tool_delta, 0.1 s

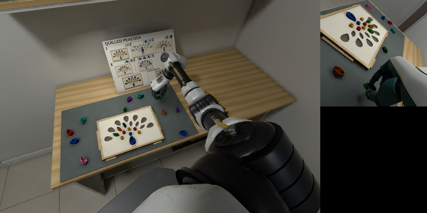R -1 644 551, 0 100 1, -91 0 -40, 4, tips 15 33 124, 16 59 125, 7 44 70, -10 40 62, -21 39 56. Base. Head -40 52. Camera 700, 1 80 60, 100 -1 0

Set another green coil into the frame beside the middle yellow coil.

R521547490500501508496t500505499i500495499m500500499r500501499l500501499 B500500500
